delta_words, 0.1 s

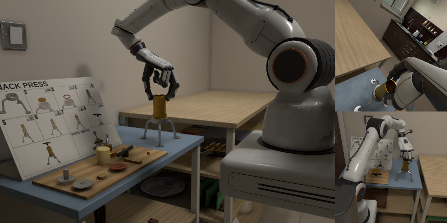R -33 136 1175, 0 100 1, 100 0 -5, 46, tips 21 31 177, 34 98 178, 9 100 178, -14 61 79, -31 60 72. Base. Camera 324, 0 17 99, 100 0 0

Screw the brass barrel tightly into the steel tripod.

R down 1 near 1 tipnear 1 open 3t500500500i500503500m500503500r500500500l501500500 B500500500
